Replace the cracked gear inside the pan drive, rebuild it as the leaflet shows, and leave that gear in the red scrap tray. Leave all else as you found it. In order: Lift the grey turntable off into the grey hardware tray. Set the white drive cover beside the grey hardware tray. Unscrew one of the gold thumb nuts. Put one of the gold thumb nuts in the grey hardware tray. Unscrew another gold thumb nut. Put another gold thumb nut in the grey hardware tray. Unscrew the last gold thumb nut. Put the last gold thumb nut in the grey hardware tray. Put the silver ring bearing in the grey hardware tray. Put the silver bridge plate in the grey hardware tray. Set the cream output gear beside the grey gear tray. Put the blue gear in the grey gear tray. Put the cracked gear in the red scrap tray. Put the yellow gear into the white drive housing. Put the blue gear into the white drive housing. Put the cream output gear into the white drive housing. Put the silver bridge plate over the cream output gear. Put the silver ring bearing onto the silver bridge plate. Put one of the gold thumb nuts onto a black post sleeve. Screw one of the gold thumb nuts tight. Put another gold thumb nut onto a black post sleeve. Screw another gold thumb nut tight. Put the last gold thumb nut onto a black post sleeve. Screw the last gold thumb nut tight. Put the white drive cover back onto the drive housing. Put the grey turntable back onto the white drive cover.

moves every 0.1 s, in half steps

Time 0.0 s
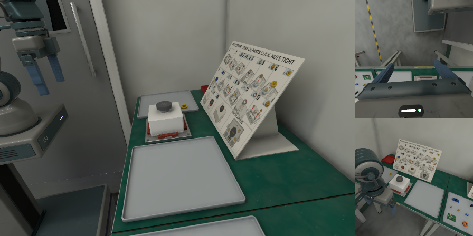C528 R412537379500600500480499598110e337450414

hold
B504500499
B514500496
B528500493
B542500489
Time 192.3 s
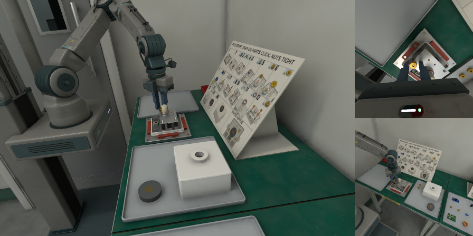C528 R478580421500600501587500451026e430483483

R500500500499390501500
R500500500499388501500
R500500500500388500500e484454451
R500498500500390500500
R500500500500390500500
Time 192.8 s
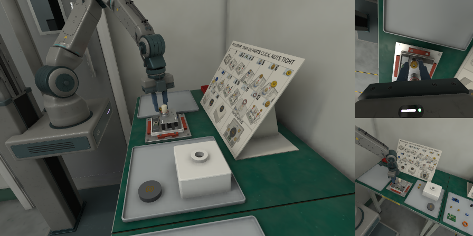C528 R478580421500600500586500551026e426471471

R500500500500390500500e487464448
R500500500499390501500
R500498500499390501500
R501498499500390500500e489474449
R499500499500390500500
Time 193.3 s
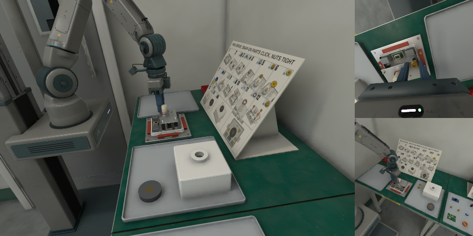C528 R478579420500600500500500600026e423462456

R499500501499390501500
R500500500500390500500e493486459
R500500500500390500500
R500500500500390500500
R500498500500390500500
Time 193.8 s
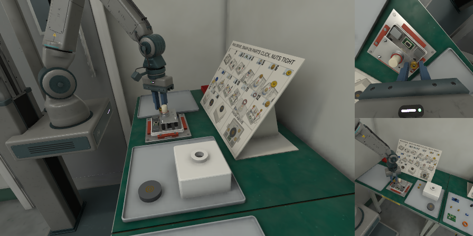C528 R478580421500600500413500550026e421458444

R500498500499390501500e496492473
R500500500499390501500
R500500500500394500500
R499500499500418500500
R500500500500446500500
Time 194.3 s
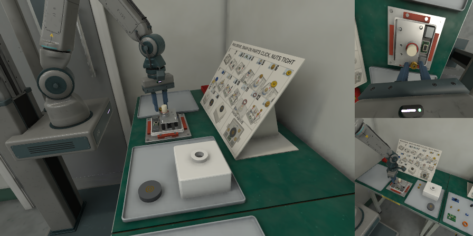C528 R478579420500600500409500458026e420457437

R501500501500474500500
hold
hold
R500500500500500500474
hold
